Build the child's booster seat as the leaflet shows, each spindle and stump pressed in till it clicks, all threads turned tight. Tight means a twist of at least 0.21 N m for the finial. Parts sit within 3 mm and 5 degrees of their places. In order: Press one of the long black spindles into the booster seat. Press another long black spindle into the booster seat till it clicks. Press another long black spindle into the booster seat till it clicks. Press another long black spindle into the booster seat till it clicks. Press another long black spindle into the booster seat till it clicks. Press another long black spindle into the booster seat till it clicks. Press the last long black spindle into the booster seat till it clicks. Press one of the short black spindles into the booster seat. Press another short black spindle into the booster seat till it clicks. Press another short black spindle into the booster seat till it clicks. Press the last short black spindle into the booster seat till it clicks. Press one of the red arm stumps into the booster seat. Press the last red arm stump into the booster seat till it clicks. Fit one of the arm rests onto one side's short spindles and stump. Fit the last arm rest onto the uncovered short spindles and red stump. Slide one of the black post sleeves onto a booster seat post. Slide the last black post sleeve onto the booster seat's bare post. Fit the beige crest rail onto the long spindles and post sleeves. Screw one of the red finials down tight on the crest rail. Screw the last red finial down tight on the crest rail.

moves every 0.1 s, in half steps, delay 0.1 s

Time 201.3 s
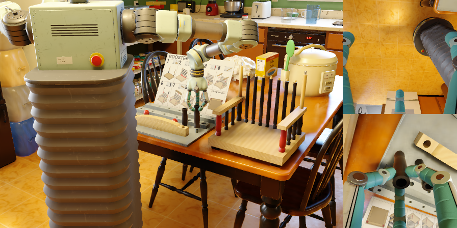C521 R519646641500600500419500559020t500484645i517509645m484509646e559559591 L356564691500600500600500497142t500582647i571459647m429459647e307518641

R561358480
R585364473
R598374467
R612386463
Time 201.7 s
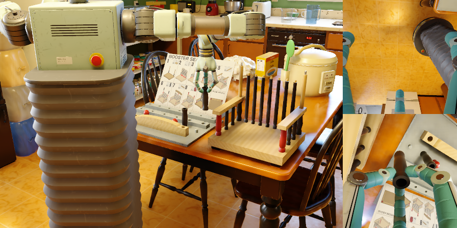C521 R530623638500600501419500559020t500484645i517509645m484509646e561550578 L355564691500600500600500497142t500582647i571459647m429459647e307518641

R621396461e500476419
R628404460499500498500e496484430
R630410459e495490444
R633414459
